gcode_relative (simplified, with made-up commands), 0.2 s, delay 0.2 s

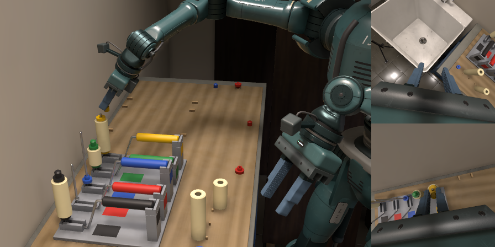R 647 -343 207, 47 -28 -84, -51 -86 0, 15. L 479 298 283, 54 0 -84, 0 -100 -1, 44. Base. Camera 852 896 807, -29 -83 -48, -94 34 -2

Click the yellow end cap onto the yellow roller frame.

T1 G91 G1 X4.1 Y-2.0 Z-0.6 A0.0 B0.0 C0.0 S0.0
